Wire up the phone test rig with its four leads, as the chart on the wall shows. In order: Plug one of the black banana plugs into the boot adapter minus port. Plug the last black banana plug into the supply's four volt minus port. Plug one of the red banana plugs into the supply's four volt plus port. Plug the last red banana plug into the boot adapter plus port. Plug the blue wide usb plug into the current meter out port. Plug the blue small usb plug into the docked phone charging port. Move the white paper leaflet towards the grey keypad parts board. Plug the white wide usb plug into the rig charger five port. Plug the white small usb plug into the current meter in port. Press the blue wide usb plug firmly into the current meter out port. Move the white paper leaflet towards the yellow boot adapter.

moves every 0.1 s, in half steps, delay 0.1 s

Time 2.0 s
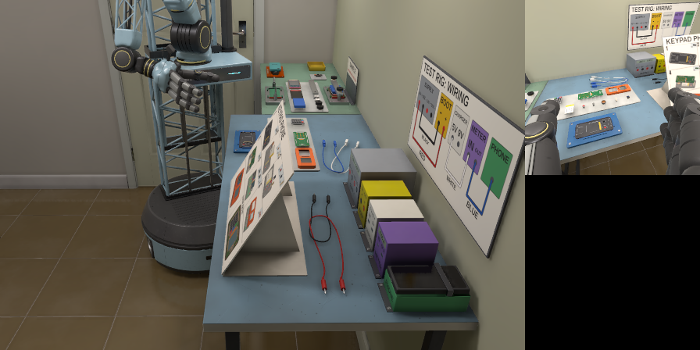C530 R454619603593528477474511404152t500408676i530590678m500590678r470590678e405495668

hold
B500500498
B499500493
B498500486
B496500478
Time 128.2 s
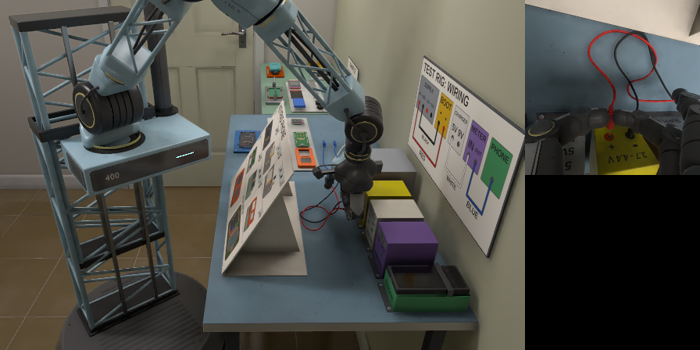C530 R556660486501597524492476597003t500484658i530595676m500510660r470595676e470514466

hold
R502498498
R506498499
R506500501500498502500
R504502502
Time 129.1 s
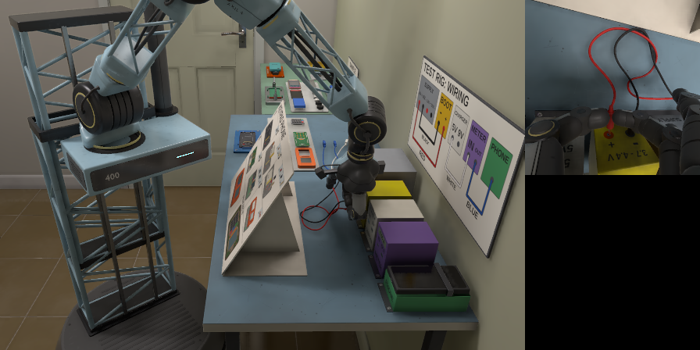C530 R557661486501597524491476597003t500484658i530595676m500510660r470595676e471515466

hold
hold
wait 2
R500498502
R500498502502498500500
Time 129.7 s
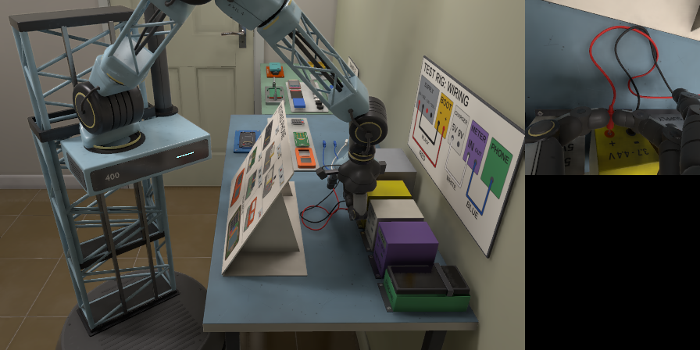C530 R558661486501597524491476597003t500484658i530595676m500510660r470595676e472515466

hold
R500500500504498498500
R502498502
hold
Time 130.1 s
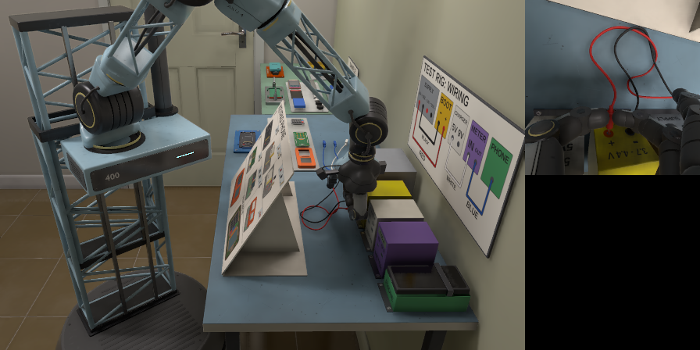C530 R558661486501597526490475596003t500484658i530595676m500510660r470595676e471516465

R502498502502498500500
R502500502504498498500t500505497m500493496
R502500500t500506496m500492495
R502500500502498498500t500507496m500490495
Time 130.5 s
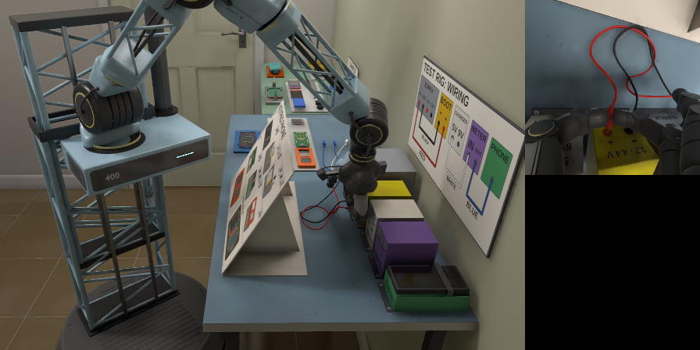C530 R558660487501596528489473596003t500483658i530595676m500510660r470595676e471516464

R502498502502498498500t500508496m500489494
R502498500504498498500t500509495m500488493
R502498500504498498500
R504498500504496498500
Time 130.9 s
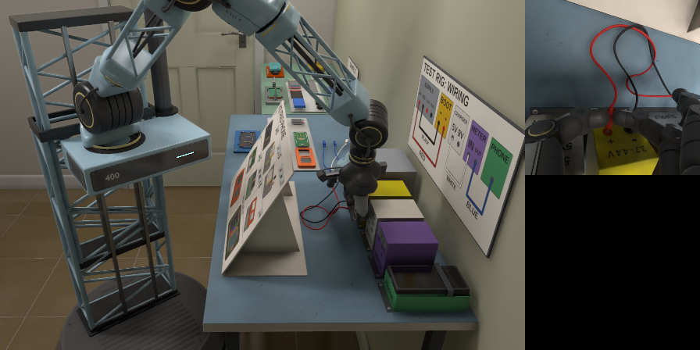C530 R558660486502595530488470595002t500483658i530595676m500509660r470595676e470517462

R504500502502496496500
R504500500502498496500
R504500502504498498500
hold
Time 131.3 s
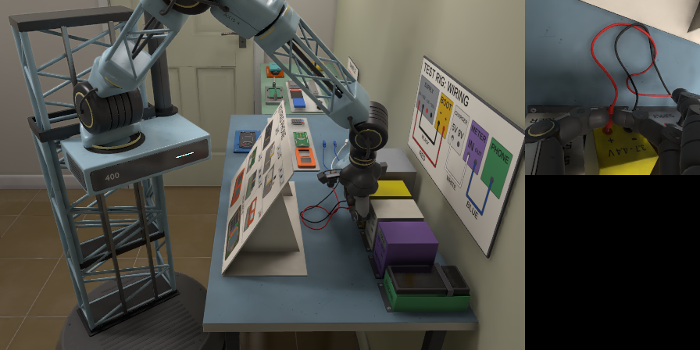C530 R559660486503595532486469594003t500483658i530595676m500509660r470595676e470518460

hold
hold
Rt500507496m500491495
Rt500502499m500497499
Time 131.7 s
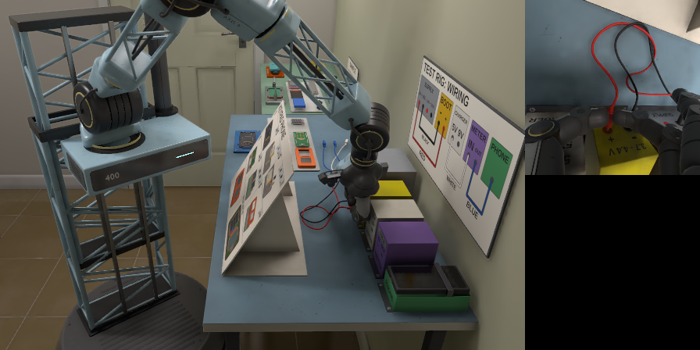C530 R559660486503594533486468594003t500483658i530595676m500509660r470595676e470519459

Rt500499500m500501500
hold
Rt500499500
Rt500499500m500501500
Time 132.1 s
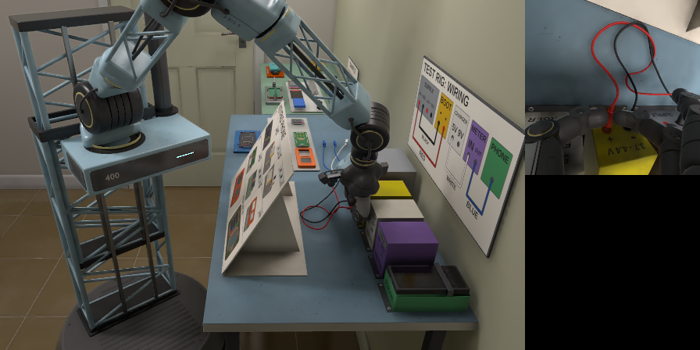C530 R559660487503594533485468593005t500482659i530595676m500510660r470595676e470519459

Rt500496500m500503500
Rt500495500i500510495m500507500r500510495
Rt500497500i500517491m500506500r500517491
Rt500500499i500520488r500517490
